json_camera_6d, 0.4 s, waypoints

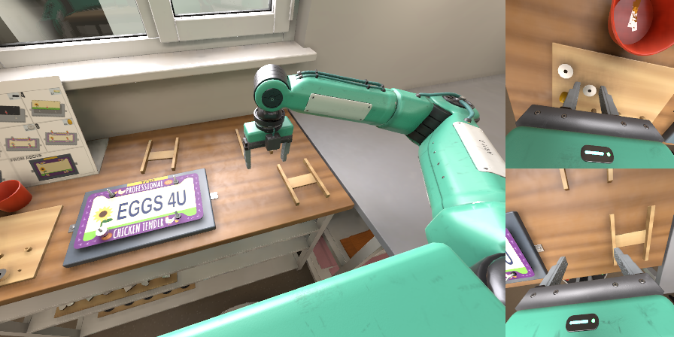R 37 -24 567, 0 66 75, 96 -21 18, 92. L -707 178 510, 0 66 75, 96 -21 19, 37. Base. Head -16 48. Camera 524, 0 -67 -75
{"right": {"position": [0.037, -0.024, 0.567], "rotation": [-0.274, -0.721, 0.637, 0.962, -0.206, 0.180], "gripper": 0.092}, "left": {"position": [-0.707, 0.178, 0.510], "rotation": [-0.278, -0.723, 0.633, 0.960, -0.207, 0.187], "gripper": 0.037}, "base": [0.000, 0.000, 0.000], "head": [-0.281, 0.839]}

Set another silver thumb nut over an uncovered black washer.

{"right": {"position": [0.038, -0.024, 0.567], "rotation": [-0.274, -0.721, 0.637, 0.962, -0.206, 0.180], "gripper": 0.092}, "left": {"position": [-0.707, 0.182, 0.514], "rotation": [-0.279, -0.723, 0.632, 0.960, -0.207, 0.187], "gripper": 0.037}, "base": [0.000, 0.000, 0.000], "head": [-0.282, 0.838]}
